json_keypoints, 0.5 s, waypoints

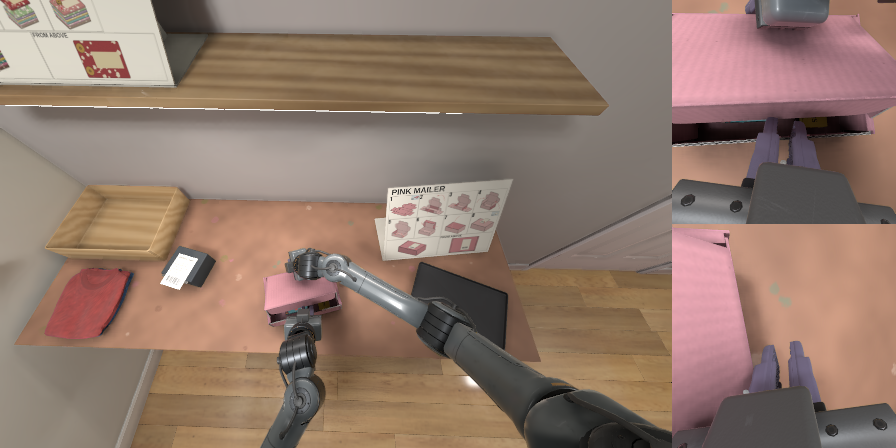R 553 51 64, 44 30 -85, 89 0 46, 14. L 370 34 104, 56 -13 -82, -24 -97 -1, 14. Base. Camera 224 -18 877, 47 -13 -87, -27 -96 0
{"right": {"points": [499.4, 14.7, 165.6, 537.5, 50.6, 56.3, 567.6, 50.5, 72.0]}, "left": {"points": [303.0, 49.4, 203.0, 365.6, 17.2, 104.3, 373.8, 50.6, 104.6]}, "base": [0.0, 0.0, 0.000]}

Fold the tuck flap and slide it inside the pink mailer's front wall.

{"right": {"points": [479.7, 13.8, 155.6, 537.5, 49.9, 55.4, 564.1, 49.7, 76.4]}, "left": {"points": [305.8, 44.8, 195.5, 351.8, 17.1, 86.8, 360.1, 50.5, 87.2]}}
